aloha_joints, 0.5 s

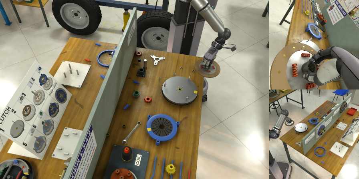R joints 129 22 31 102 88 71 -48, 531 -187 165, 3 -4 -100, 42 -90 5, 25, tips 13 20 104, 20 58 105, 5 57 105, -9 36 47. Torso joints 794. Base. Camera 1416 -905 1244, -60 18 -78, 29 96 0
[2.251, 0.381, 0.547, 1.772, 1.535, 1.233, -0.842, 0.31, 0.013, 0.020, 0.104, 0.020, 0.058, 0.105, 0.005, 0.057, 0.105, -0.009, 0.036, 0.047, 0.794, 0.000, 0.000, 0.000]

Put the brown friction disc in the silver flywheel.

[2.193, 0.586, 0.384, 1.564, 1.448, 1.107, -1.002, 0.13, 0.015, 0.040, 0.098, 0.019, 0.048, 0.103, 0.005, 0.048, 0.102, -0.009, 0.036, 0.047, 0.794, 0.000, 0.000, 0.000]
